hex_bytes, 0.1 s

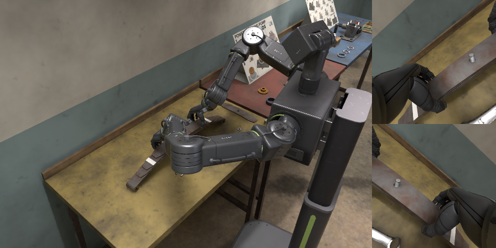R 51 941 1213, 0 99 -11, -75 7 65, 50, tips 13 6 104, 17 71 105, 4 67 103, -11 73 102, -23 64 93. L -80 943 1061, 12 99 3, 76 -7 -65, 51, tips 13 -7 104, 18 -71 105, 4 -71 105, -11 -73 102, -23 -68 93. Base. Camera 1038, 0 61 79, 100 -1 0

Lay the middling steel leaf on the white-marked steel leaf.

8068128098008008003768008008008007E98017FF8128008007EE8028008008007F87EE8098008008003A48007F180680080F80280080080080080080080C80D803800800800
